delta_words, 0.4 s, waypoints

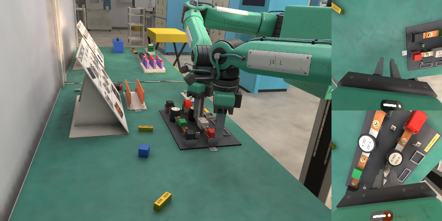R 136 377 916, 0 100 1, 63 0 78, 18. L 158 325 667, 0 100 0, 14 0 99, 18. Base. Camera 1229, 2 38 93, 100 -4 0

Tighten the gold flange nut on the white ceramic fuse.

R down 1 ccw 54 L right 0 B500500500
